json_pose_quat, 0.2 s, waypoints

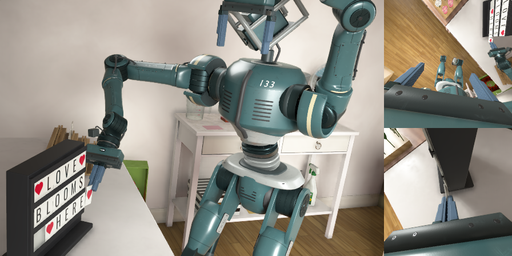R 512 -242 97, 61 28 -74, 42 -91 0, 2. L 399 121 556, 0 0 -100, 0 -100 0, 110. Base. Camera 1288 646 637, -78 -56 -28, -61 79 11
{"right": {"position": [0.512, -0.242, 0.097], "rotation": [0.076, -0.912, -0.199, -0.351], "gripper": 0.002}, "left": {"position": [0.399, 0.121, 0.556], "rotation": [0.000, 1.000, 0.000, 0.000], "gripper": 0.110}, "base": [0.000, 0.000, 0.000]}

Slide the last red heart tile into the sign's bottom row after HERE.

{"right": {"position": [0.515, -0.240, 0.098], "gripper": 0.000}}
